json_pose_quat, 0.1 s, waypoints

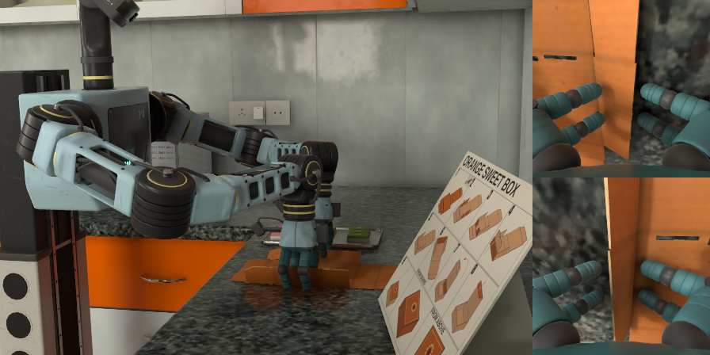R 480 -90 858, 0 -8 -100, 0 100 -8, 36, tips 19 -26 110, 19 26 111, -19 27 111, -19 -27 111. L 479 113 859, 0 -17 -98, 0 98 -17, 36, tips 19 26 110, 19 -26 111, -19 -26 110, -19 26 111. Base. Camera 724 -1338 1283, -23 96 -16, 97 23 -2
{"right": {"position": [0.480, -0.090, 0.858], "rotation": [0.002, -0.001, 0.999, -0.038], "gripper": 0.036, "thumb": [0.019, -0.026, 0.110], "index": [0.019, 0.026, 0.111], "middle": [-0.019, 0.027, 0.111], "ring": [-0.019, -0.027, 0.111]}, "left": {"position": [0.479, 0.113, 0.859], "rotation": [0.001, 0.000, 0.996, -0.087], "gripper": 0.036, "thumb": [0.019, 0.026, 0.110], "index": [0.019, -0.026, 0.111], "middle": [-0.019, -0.026, 0.110], "ring": [-0.019, 0.026, 0.111]}, "base": [0.000, 0.000, 0.000]}

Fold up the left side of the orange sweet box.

{"right": {"position": [0.480, -0.089, 0.850], "rotation": [0.001, -0.002, 0.999, -0.044], "gripper": 0.042, "thumb": [0.019, -0.026, 0.111], "index": [0.019, 0.033, 0.115], "middle": [-0.019, 0.033, 0.114], "ring": [-0.019, -0.026, 0.110]}, "left": {"position": [0.478, 0.099, 0.867], "rotation": [0.000, 0.000, 0.996, -0.092], "index": [0.019, -0.027, 0.111]}}
